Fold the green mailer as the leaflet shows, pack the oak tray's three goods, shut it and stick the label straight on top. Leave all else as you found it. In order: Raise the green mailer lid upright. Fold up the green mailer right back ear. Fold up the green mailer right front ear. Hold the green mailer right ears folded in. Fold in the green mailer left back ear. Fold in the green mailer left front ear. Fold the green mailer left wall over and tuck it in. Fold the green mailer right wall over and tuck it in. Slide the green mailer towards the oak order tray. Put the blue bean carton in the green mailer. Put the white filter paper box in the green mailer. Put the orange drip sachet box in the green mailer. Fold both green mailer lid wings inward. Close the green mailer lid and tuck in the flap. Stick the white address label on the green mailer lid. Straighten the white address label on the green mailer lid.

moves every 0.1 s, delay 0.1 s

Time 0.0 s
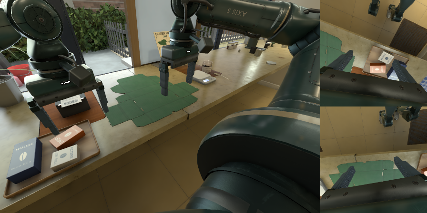C537 R519549345500600500427500431110e590510326 L454556312500600500428500431110e414513250 E457537

hold
R500497500 L500497500
R500490500e500491500 L500490500e500491500
R500484500e500483500 L500484500e500483500
R500483500e500482500 L500483500e499482500
R500488500e500487500 L500488500e499487500
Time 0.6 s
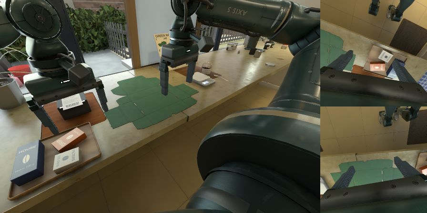C537 R519549345500600500427500431110e590510326 L454555312500600500428500431110e414513250 E457537

hold
L500500500
hold
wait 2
B500499500
B500496499
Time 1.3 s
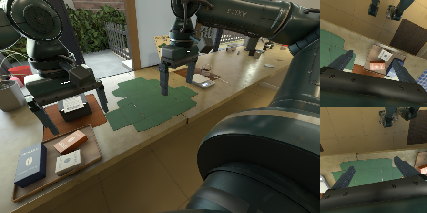C537 R519549345500600500427500431110e590510326 L454556312500600500428500431110e414513250 E457537

B500493498
B499489498
B499485497
B499482496
B499480496
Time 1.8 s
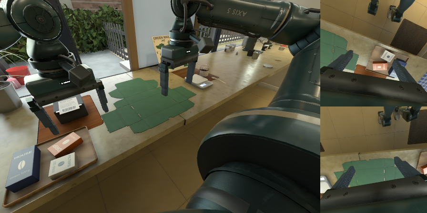C537 R519549345500600500427500431110e590510326 L454556312500600500428500431110e414513250 E457537

B499477495
B499474494
B499471494
B498469494
B498468493
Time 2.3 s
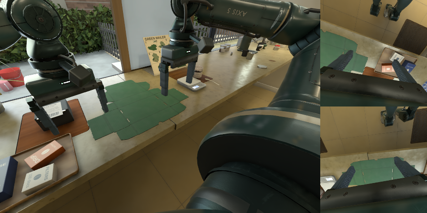C537 R519549345500600500427500431110e590510326 L454556312500600500428500431110e414513250 E457537

B498466492
B498464492
B498464492
B498463492
B498462492
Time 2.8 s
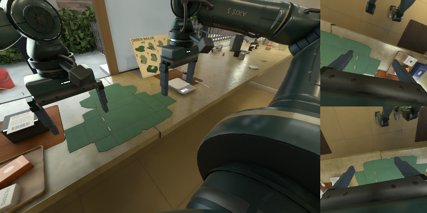C537 R519549345500600500427500431110e590510326 L454556312500600500428500431110e414513250 E457537

B498462492
B498463492
B498463492
B498464493
B498465493
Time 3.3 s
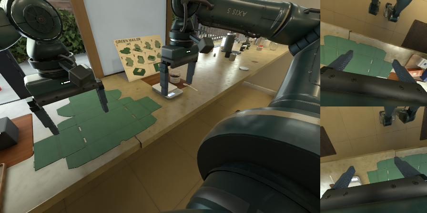C537 R519549345500600500427500431110e590510326 L454556312500600500428500431110e414513250 E457537

B498466493
B498468493
B499470493
B499473494
B499475495
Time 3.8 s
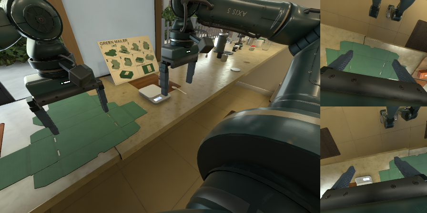C537 R519549345500600500427500431110e590510326 L454556312500600500428500431110e414513250 E457537

B499478495
B499481496
B499484497
B499487497
B499491497
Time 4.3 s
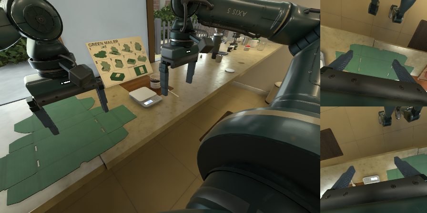C537 R519549345500600500427500431110e590510326 L454556312500600500428500431110e414513250 E457537

B500494499
hold
hold
hold
hold
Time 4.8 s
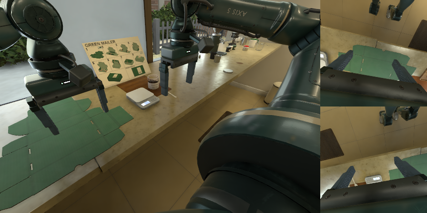C537 R519549345500600500427500431110e590510326 L454556312500600500428500431110e414513250 E457537

hold
hold
E514502
E541505
E575509
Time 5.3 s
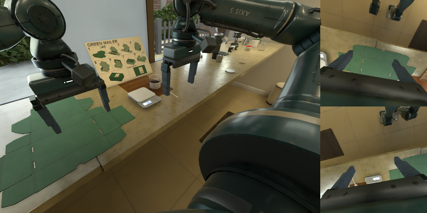C537 R522549345500600500425500434110e593510324 L456555314500600500426500433110e414513253 E459537

E603512
E618514
E616514
E596512
E562507
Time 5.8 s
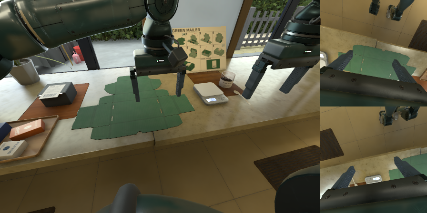C541 R576548323500600500402500478110e628509270 L503554327500600500403500477110e437512294 E488541

hold
hold
hold
hold
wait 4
R502501501500501501500
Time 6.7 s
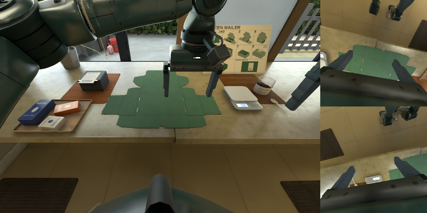C542 R594548306500600500400500499110e633508243 L524554326500600500400500499110e452512308 E500542

R504502502501503502500
R507502503502504503500e503507495
R509503504502505504500e504508493
R510505505502507505500e505511494
R512507506502508506500e506515493
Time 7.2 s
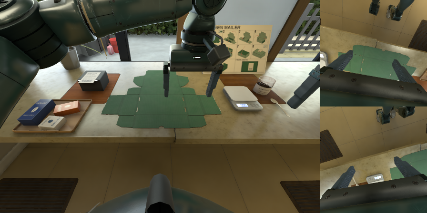C542 R597549307495600502400495505110e635511242 L524554326500600500400500499110e452512308 E500542

R514509507502509507500e506518493
R514511509503509509500e506521494
R513513511503509509500e506522495
R511516512502510509500e506526498
R509519514502510510500e505528501
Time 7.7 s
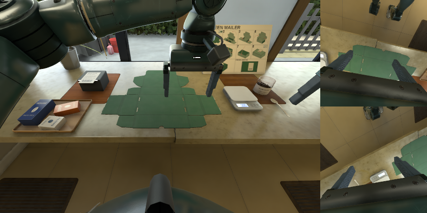C542 R604554312482598509404480521110e638522238 L524554326500600500400500499110e452512308 E500542

R507522516502509511500e504529503
R504524518501508511500e503528508
R499525522500506510500e501531512
R493526524500505510500e499529517 Le500499500
R487527527500505509500e497527521
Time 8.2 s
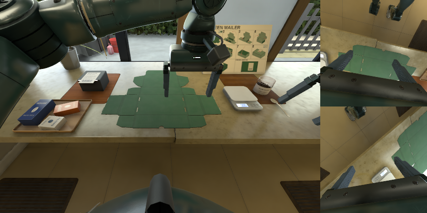C542 R607567321464592515415461536110e640539242 L524554326500600500400500499110e452512308 E500542

R482526529499503507500e495524525
R477525530499501506500e493520528
R473523531499500504500e491516530
R469520531499499502500e488512535
R466517532500498500500e486507537
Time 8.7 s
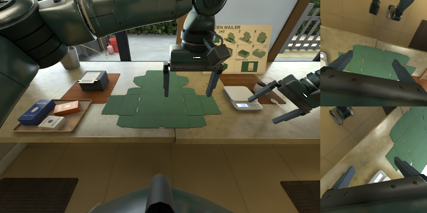C542 R597582337452587515423451541110e636551257 L524554326500600500400500499110e452511308 E500542

R466514531500497498500e485501536
R466511530501496496500e483496537
R468508528502496494500e482491535
R470505527502496492500e481487533
R474502527503496490500e480483531
